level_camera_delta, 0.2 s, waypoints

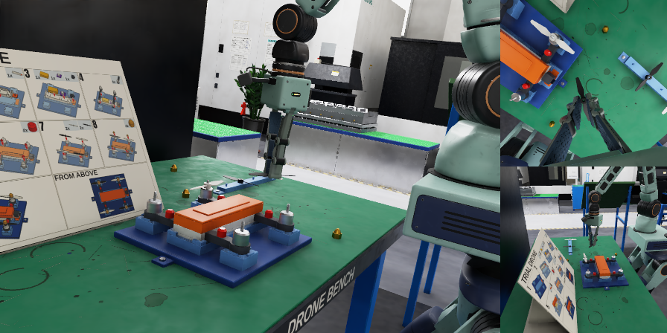R 73 188 908, 0 100 1, -36 -1 93, 13. Base. Camera 287, 3 21 98, 99 -13 0

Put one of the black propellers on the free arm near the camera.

R507490438499472499495 B500500500
